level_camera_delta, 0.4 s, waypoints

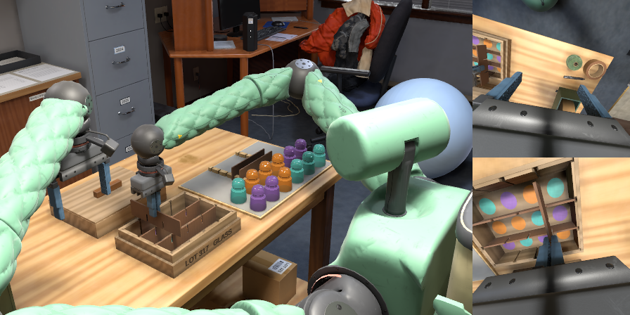R -233 770 1269, -1 100 1, -61 0 -79, 3. L -321 557 965, 0 100 0, -58 0 -81, 110. Base. Camera 883, -1 43 90, 100 2 0

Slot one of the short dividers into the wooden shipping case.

R501507500500500500497 L500500500
